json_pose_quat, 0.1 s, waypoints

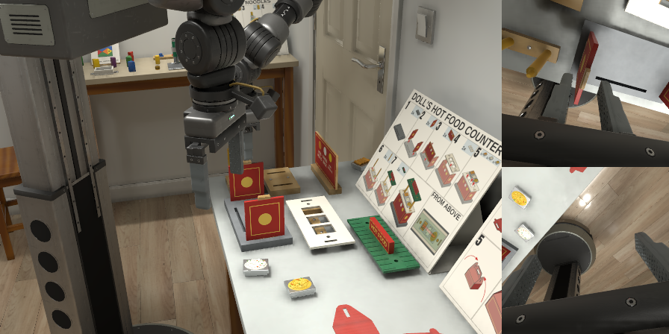R 475 -297 329, 0 0 -100, 0 -100 0, 110. L 303 197 153, 1 -1 -100, 62 -78 1, 31. Base. Camera 806 -953 691, -36 83 -42, 93 37 -4
{"right": {"position": [0.475, -0.297, 0.329], "rotation": [0.000, -1.000, 0.000, 0.000], "gripper": 0.110}, "left": {"position": [0.303, 0.197, 0.153], "rotation": [0.005, 0.944, 0.330, 0.001], "gripper": 0.031}, "base": [0.000, 0.000, 0.000]}

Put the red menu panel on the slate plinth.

{"left": {"position": [0.315, 0.213, 0.173], "rotation": [0.005, 0.905, 0.426, 0.002], "gripper": 0.042}}
